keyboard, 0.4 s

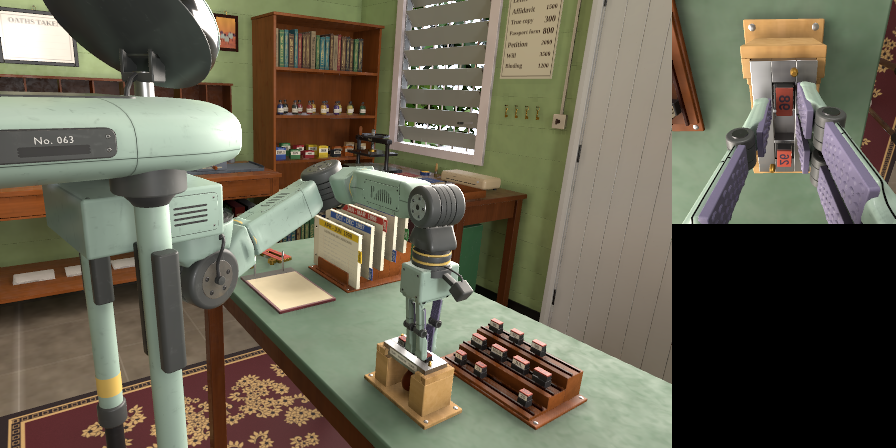R 167 416 734, 1 100 0, -85 1 -53, 19. Base. Camera 534, 1 27 96, 100 -4 0

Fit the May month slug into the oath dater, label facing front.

> d32 r29 w41 i2 l11
